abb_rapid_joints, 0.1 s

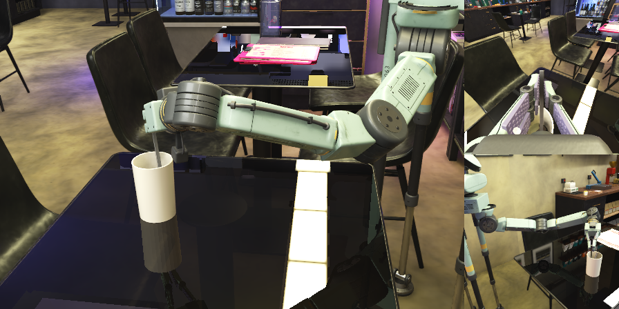R joints -17 74 50 56 -118 -92 71, 819 -261 190, -29 -87 -39, -94 34 -5, 7. Torso joints 585. Camera 1385 518 556, -64 -64 -42, -70 72 -3
MoveAbsJ [-17.4,74.3,50.5,56.4,-118.5,-91.7,71.0], vmax, fine, tool0;
g_MoveTo 7.2;
Set_torso [584.9];

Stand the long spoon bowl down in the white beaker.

MoveAbsJ [-17.2,73.1,50.6,55.7,-117.5,-91.7,72.5], vmax, fine, tool0;
g_MoveTo 0.4;
